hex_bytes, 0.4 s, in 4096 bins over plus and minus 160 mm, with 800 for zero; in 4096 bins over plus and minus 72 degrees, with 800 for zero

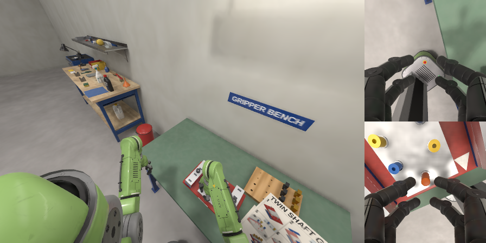R 137 761 273, 1 100 0, 33 0 -94, 27, tips 19 -21 146, 18 21 146, -18 14 146, -18 -16 146. L -233 695 360, 0 100 0, 90 0 44, 33, tips 18 24 147, 18 -25 147, -18 -25 147, -18 25 146. Base. Camera 904, 0 64 77, 100 0 0

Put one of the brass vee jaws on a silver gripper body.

B4E8145E27FB7FB88EA608007FE7FA8008097FD80083180A8007D07FE800800800800800800BE9800800800800800800800800800800800800800800800
